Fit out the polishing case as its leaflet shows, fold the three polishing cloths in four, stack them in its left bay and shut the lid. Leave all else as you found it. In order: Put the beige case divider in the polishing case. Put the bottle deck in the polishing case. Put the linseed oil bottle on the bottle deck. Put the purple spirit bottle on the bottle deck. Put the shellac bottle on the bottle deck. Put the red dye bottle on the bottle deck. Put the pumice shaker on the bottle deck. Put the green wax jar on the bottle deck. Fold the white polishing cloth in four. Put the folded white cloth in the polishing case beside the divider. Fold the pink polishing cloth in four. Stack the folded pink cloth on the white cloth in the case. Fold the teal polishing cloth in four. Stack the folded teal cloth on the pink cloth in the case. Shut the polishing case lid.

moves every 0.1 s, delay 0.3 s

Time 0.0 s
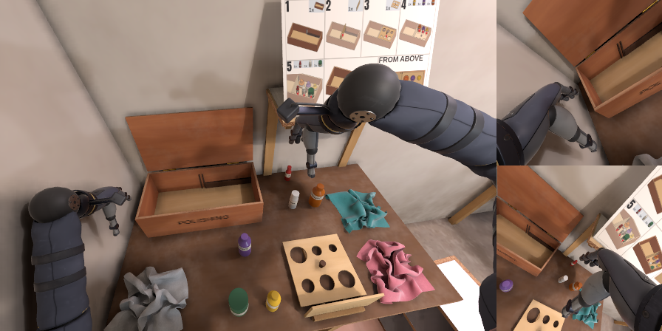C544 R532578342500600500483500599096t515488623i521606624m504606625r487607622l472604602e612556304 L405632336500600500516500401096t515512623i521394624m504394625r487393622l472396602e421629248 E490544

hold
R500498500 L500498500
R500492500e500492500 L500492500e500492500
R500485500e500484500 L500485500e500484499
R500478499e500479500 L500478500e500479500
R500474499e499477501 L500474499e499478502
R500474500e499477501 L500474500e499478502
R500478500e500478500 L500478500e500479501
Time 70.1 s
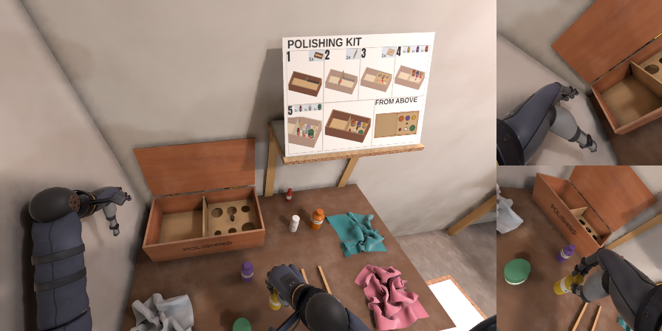C544 R520658295500600500455500590012t515532624i524557626m507559625r490542556l478541551e592624225 L405632336500600500516500401096t515512623i521394624m504394625r487393622l472396602e421629248 E490544

R486482538500506500500
R481485538500508499500
R478486537500509499500
R476487536500509500500e464505540
R477488537501508500500t503519494e478498547
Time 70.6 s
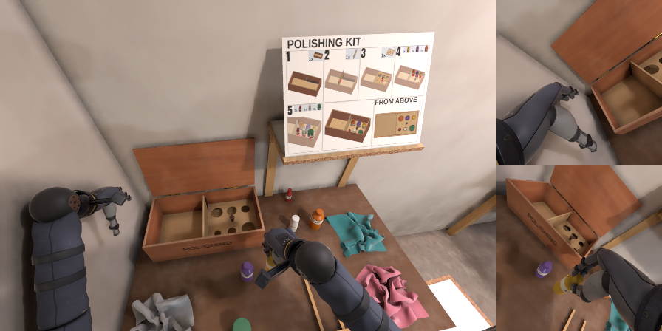C544 R516647315500600500463500593012t515532624i524557626m507560625r490543556l478542551e578633246 L405632336500600500516500401096t515512623i521394624m504394625r487393622l472396602e420629248 E490544

R481491539501507500500e491491553
R485494541500506500500e492488547
R488498542500505501500e494485542
R489500543501504501500e492486536
R490504543501503500500e495485533
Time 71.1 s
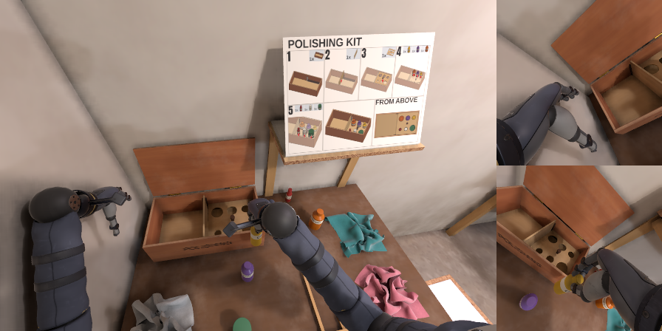C544 R505641336501600500477500597012t515531624i524557626m507559625r490543556l478542551e566630272 L405632336500600500516500401096t515512623i521394624m504394625r487393622l472396602e421629249 E490544

R491508542500502500500e496484531
R494515540e495487523
R496521538e497488519
R497525536501500501500e499487519
R498526534e495489516
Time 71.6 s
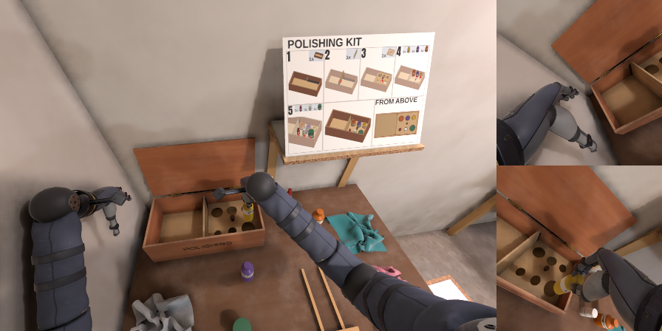C544 R500644359501600499483501599012t515531624i524557626m507559625r490543556l478542551e562622289 L405632336500600500516500401096t515512623i521394624m504394625r487393622l472396602e421629248 E490544

R498527527e491494509
R498526518e491498504
R499523510t504520493e494500501
R499517505
R500509501
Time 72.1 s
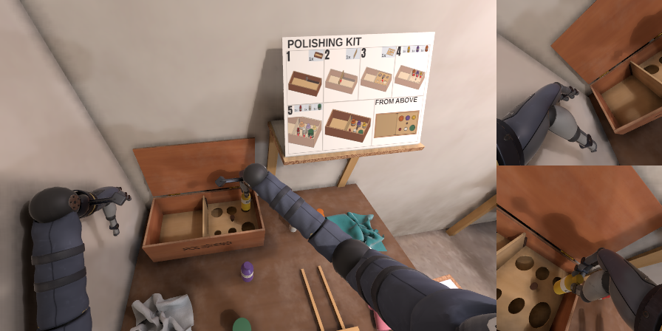C544 R498657376500600499484501599012t515531624i524557626m507559625r490543556l478542551e559617296 L405632336500600500516500401096t515512623i521394624m504394625r487393622l472396602e421629248 E490544

hold
hold
hold
hold
R500500500
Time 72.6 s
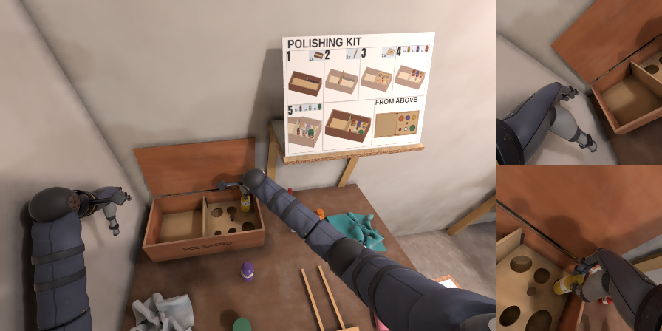C544 R497663378500600500483500599012t516532624i524557626m507559625r490543556l478542551e558618296 L405632336500600500516500401096t515512623i521394624m504394625r487393622l472396602e421629248 E490544

R500500500501500500500
R500501500502500500500
R500501500503500500500
R500501500503500499500
R500502499502500499500
R499502499502500500500
R500501499502500500500
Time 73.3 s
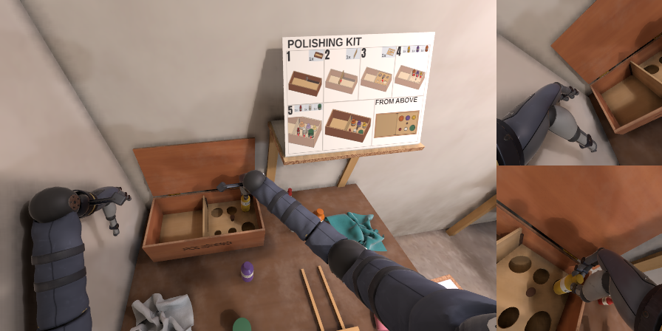C544 R497664379500600503483497599012t516532624i524557626m507559625r490543556l478542551e558618295 L405632336500600500516500401096t515512623i521394624m504394625r487393622l472396602e421629248 E490544

R500500500
R500500500501500500500
hold
hold
hold
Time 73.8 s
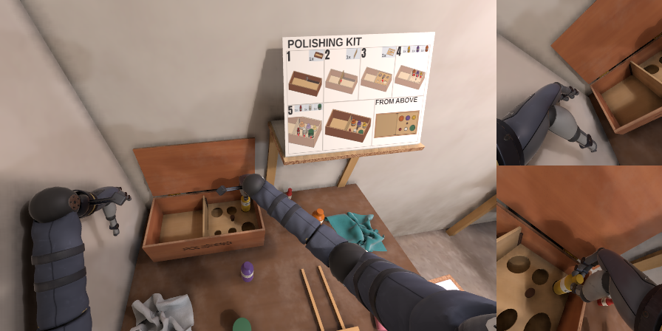C544 R497665379501600506483494598012t516532624i524557626m507559625r490543556l478542551e558619294 L405632336500600500516500401096t515512623i521394624m504394625r487393622l472396602e421629249 E490544

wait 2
R500500500
R500501500
R500503500
R500504500
R500504499t502519494
R500504499
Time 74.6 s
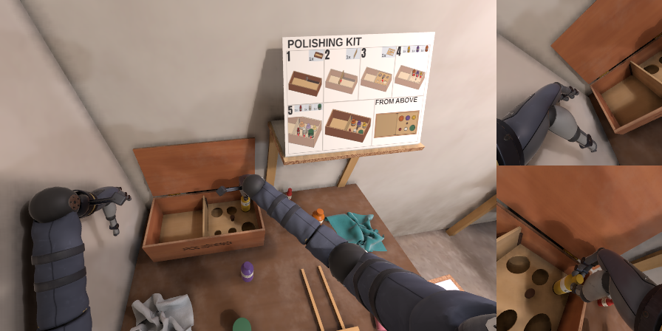C544 R497665379501600506483494598012t516532624i524557626m507559625r490543556l478542551e558619294 L405632336500600500516500401096t515512623i521394624m504394625r487393622l472396602e421629248 E490544

R500504500
R500503500
R500502500
hold
hold
